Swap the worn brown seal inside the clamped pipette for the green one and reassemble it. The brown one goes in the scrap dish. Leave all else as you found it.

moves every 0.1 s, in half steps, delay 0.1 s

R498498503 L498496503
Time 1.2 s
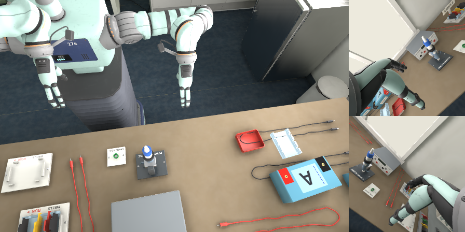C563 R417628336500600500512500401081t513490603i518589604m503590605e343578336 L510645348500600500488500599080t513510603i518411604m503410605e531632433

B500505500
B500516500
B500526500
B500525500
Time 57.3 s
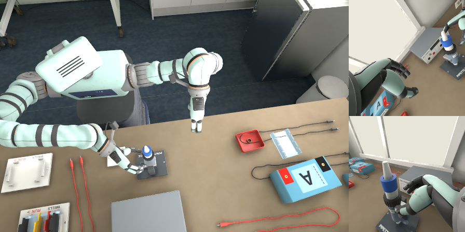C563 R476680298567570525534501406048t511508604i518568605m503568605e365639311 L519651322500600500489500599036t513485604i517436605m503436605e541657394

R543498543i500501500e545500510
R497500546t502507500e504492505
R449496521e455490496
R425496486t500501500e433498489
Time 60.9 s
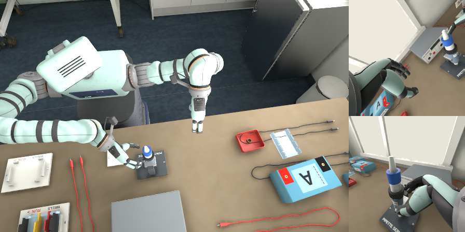C563 R471681303567570525534501406046t513510604i518569605m504569605e360637312 L520651322500600500489500599036t513485604i517436605m503436605e541657394

R497496500
hold
hold
R507496478
R520498460
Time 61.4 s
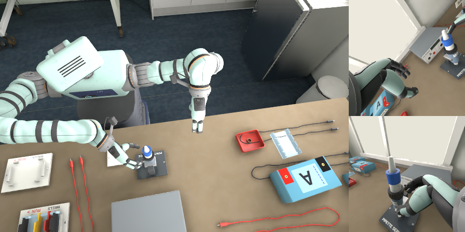C563 R471680302567570525534500406046t513510604i518569605m504569605e361637311 L520651322500600500489500599036t513485604i517436605m503436605e541657394

R548498484
R567498518
R541496544
R501498548t504508501
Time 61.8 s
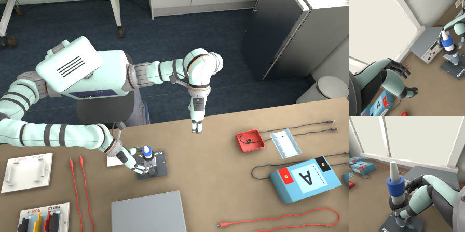C563 R481681300567570525535501406051t511505604i518569605m504569605e371639313 L519651322500600500489500599036t513485604i517436605m503436605e541657394

R451498521t502503500
R424496484t500501500
R450496464i500495500m499494500e459504491
R496496459i500494500m500497500
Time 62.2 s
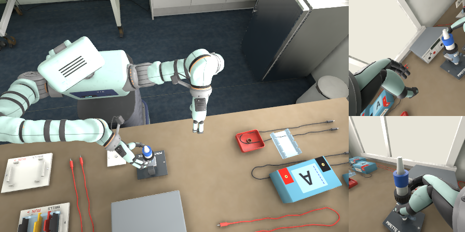C563 R472681301567570525534500406048t513510604i518571605m504570605e361637311 L520651321500600500489500599036t513485604i517436605m503436605e541657394

R547498485i500498500m500499500
R572498518
R543496543i500501500
R497500546t503507501
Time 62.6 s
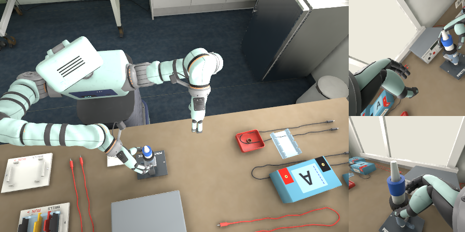C563 R482681301567570525535501406050t511506604i518568605m503568605e371638313 L520651322500600500489500599036t513485604i517436605m503436605e541657394

R450498519
R425494486t501501500
R450496467m500494499
R496496459i499495500
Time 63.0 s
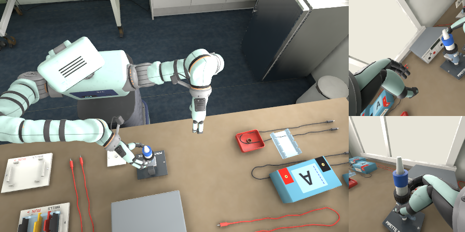C563 R472681301568570525534500406047t513510605i518571605m504570605e361638311 L520651321500600500489500599036t513485604i517436605m503436605e541657394

R548498484i500498500m500499500e550508503
R572500518i500499500
R543498543
R497498546t502507500
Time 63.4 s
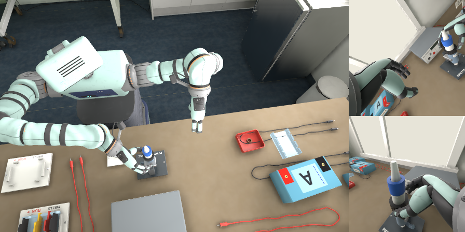C563 R482681301567570525535501406050t511506604i518568605m504568605e371638313 L520651322500600500489500599036t513485604i517436605m503436605e541657394

R449496521t501503500
R425496486m500499500
R451496465m499494499
R498496460i499495500
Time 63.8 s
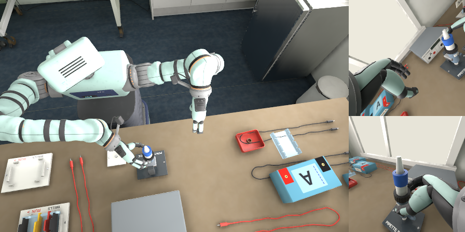C563 R472681301568570525534500406047t513510604i518570605m504570605e361637312 L520651321500600500489500599036t513485604i517436605m503436605e541657394

R548498484i500499500m500499500
R571500516
R543498543
R499498547t503508501e504484511
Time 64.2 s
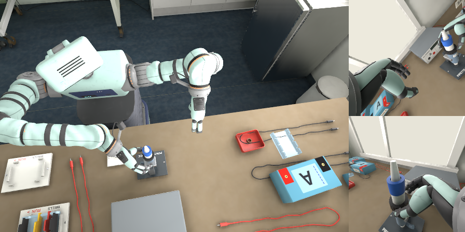C563 R481681300567570525535501406051t511505604i518568605m503568605e371638313 L520651322500600500489500599036t513485604i517436605m503436605e541657394

R449496521t501503500
R424496487499500502500m500499500
R446496471497500508500m499493499
R489492471495500514500i498494499
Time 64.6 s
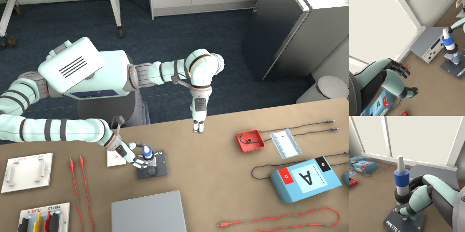C563 R472681302566571524534500406048t513511604i519571606m504570606e362635313 L520652321500600500489500599036t513485604i517436605m503436605e541657394

R531494496495500516500i499498500m500499500
R550496521495500516500i499500500
R533498520i500501500
R507496508498500503500
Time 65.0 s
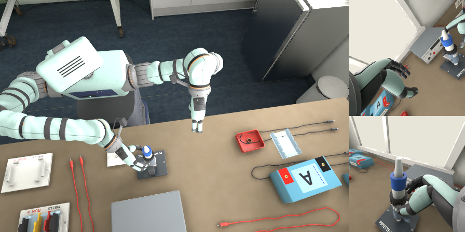C563 R479681302558579522535501406045t513510604i517568605m503568605e372633317 L520652322500600500489500599036t513485604i517436605m503436605e541657394

hold
hold
Rt500503500i500497500m500497500
Rt500505500i500495500m500495500
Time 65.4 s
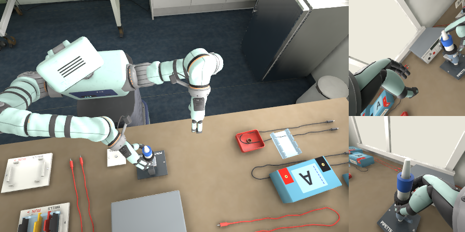C563 R478681302557579522535501406046t513510604i517569605m504568605e372632317 L519651322500600500489500599036t513485604i517436605m503436605e541657394

Rm500495500
Rt500504500i500495500m500495500
Rt500505500i500497500m500498499
R498496503t501518497i500489498m500494498
Rt502529492i500482496m500490497
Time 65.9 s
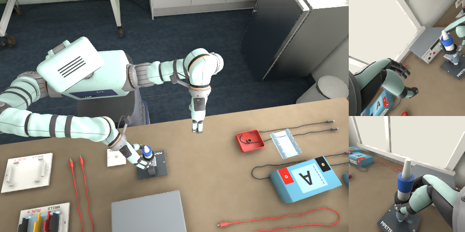C563 R479681302557579522535501406037t513515604i518564605m503564605e372632317 L520651322500600500489500599036t513485604i517436605m503436605e541657394

Rt503532490i500480495m500489497
R496496502500504500500t503532489i499479494m500487496
R496496502500516500500i499479494
R498496503500528500500
R496496505500534500500
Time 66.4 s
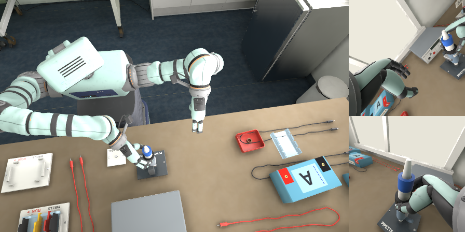C563 R479681302559579517527501404035t512516604i518563605m503564605e374630319 L520651322500600500489500599036t513485604i517436605m503436605e541657394

R495496504498538499500
R495496504498538499500
R495496504498538499500
R495496504499538502500t508531490m501486496e538500519
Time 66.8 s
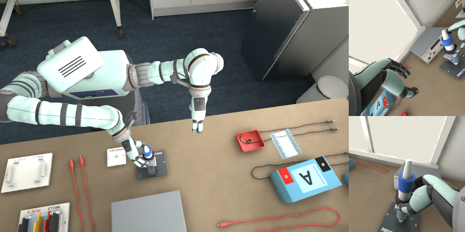C563 R479681302561579501501501400035t509517604i519563605m503565606e381626326 L520651322500600500489500599036t513485604i517436605m503436605e541657394

R495498504499538502500e539510512
R498498503498538499500t511531490e542512514
R500500503498534499500
Rt513532489i497479494m499487496
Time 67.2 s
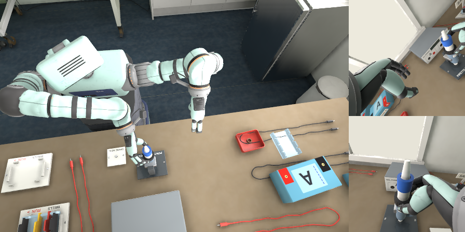C563 R478681302560579485475501403034t506517604i520563605m505563606e388627329 L519651322500600500489500599036t513485604i517436605m503436605e541657394

R500500500499500502500
Rt516531489
hold
R500500500498502499500t517531489i498478493
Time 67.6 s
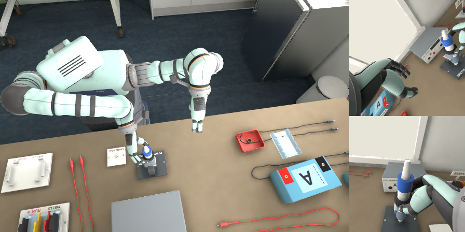C563 R479681302559579484473501404034t506517603i518563605m504564606e387627329 L519651322500600500489500599036t513485604i517436605m503436605e541657394

hold
hold
R499498502500500500500t518532489
hold
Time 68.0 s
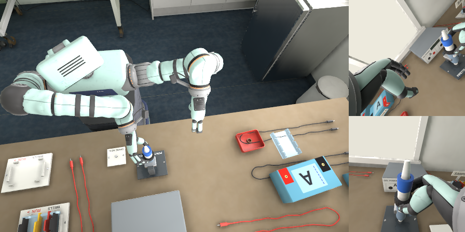C563 R478681302559579484474500403034t507517603i518564605m504564606e387627329 L520651322500600500489500599036t513485604i517436605m503436605e541657394

hold
hold
R499496502500500500500t519532488
hold
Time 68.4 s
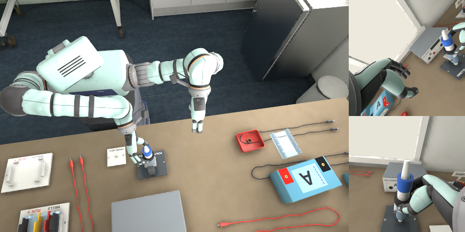C563 R478681302559579486476500403034t508517604i518564605m503563606e386627328 L520651322500600500489500599036t513485604i517436605m503436605e541657394

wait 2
Rt516532489i498478494m500488496
R502498501t510515497i499489498m500494498
R503500500t500499500i501500500m500501500
Ri500501500
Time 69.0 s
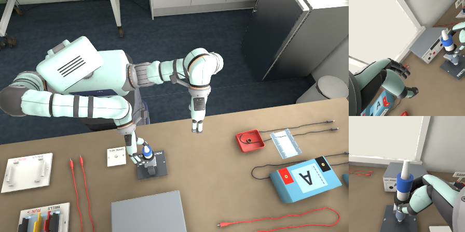C563 R478681302559579486477500403036t508516604i519564605m503564606e386627328 L519651322500600500489500599036t513485604i517436605m503436605e541657394

Rt501499500i500502500m500502500
R500500500500500500500t502499500i499502500m500502500
R496496502t502498500i500504500m500503500
R489484504t504491501i500509500m500508500
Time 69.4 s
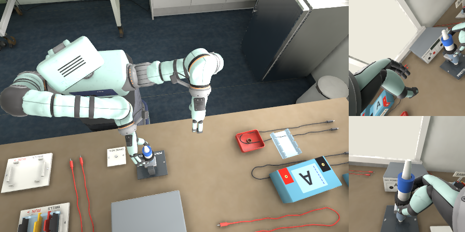C563 R479681302559579486476500403041t508513604i518566605m503566606e386627328 L520651322500600500489500599036t513485604i517436605m503436605e541657394

R480472507t505485500i500513500m500512499e482496491
R468458508t503485501i499513500m500513500e470494487
R460448510t502491500i499508500e460486492
R452438513i499503500m500504500e452486491
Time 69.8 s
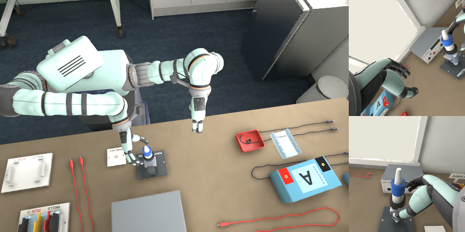C563 R473673303560579486476500403070t512498605i518581606m503579606e379624327 L520651322500600500489500599036t513485604i517436605m503436605e541657394

R448430515e447490487
R450434512i500499500e452492491
R456444511e458488498
R467456510e470488502
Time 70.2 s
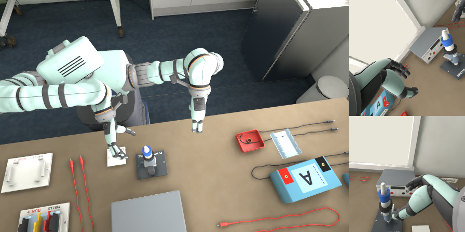C563 R462660306560579486476501403070t513498604i517580606m503580606e368621326 L520651322500600500489500599036t513485604i517436605m503436605e541657394

R475466509e481496498
R486480505e491504495
hold
hold
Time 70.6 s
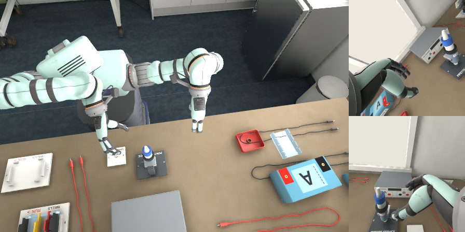C563 R459656306559579486476501403070t513498604i517580606m503580606e365620326 L520652322500600500489500599036t513485604i517436605m503436605e541657394

R498496503
hold
hold
hold
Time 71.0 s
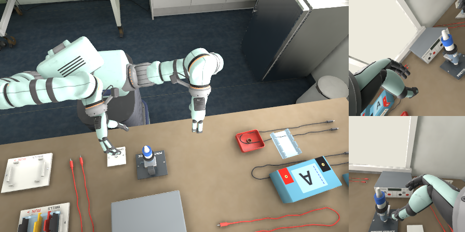C563 R459655307559579486476500403070t513498604i517580606m503580606e365620326 L520651322500600500489500599036t513485604i517436605m503436605e541657394

R499498502
hold
R498496503
hold
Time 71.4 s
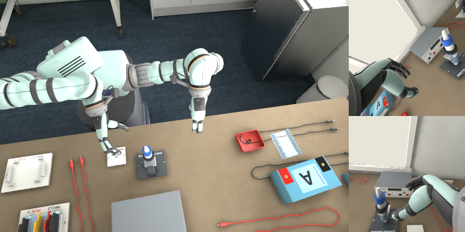C563 R459655307559579486476501403070t513498604i517580606m503580606e365620326 L520651322500600500489500599036t513485604i517436605m503436605e541657394

hold
hold
hold
hold
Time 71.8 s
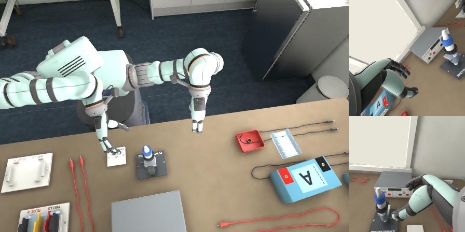C563 R459655307559579486476500403070t513498604i517580606m503580606e365620326 L520651322500600500489500599036t513485604i517436605m503436605e541657394

done
